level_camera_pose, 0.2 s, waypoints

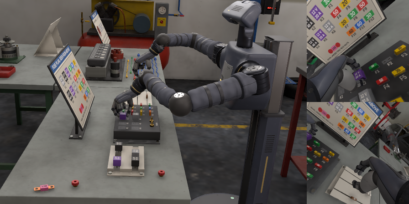R -35 570 1939, 0 100 0, -100 0 -5, 23, tips 14 28 124, 24 66 125, 6 65 125, -10 40 66, -22 39 60. L -115 681 1647, -1 100 0, 100 1 3, 24, tips 15 -26 124, 24 -65 125, 7 -65 124, -10 -43 56, -22 -41 51. Base. Camera 1554, 2 35 94, 100 -5 0
R491642735500600500400500495023t500500500i500500500m500500500r500500500l500500500 L471670662499600500600501503024t500500500i500500500m500500500r500500500l500500500 B500500500

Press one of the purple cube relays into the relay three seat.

R491643735500600500400500495023l500500499 L471672662500600500600500503009t502477493i499511497m499510496l501500500
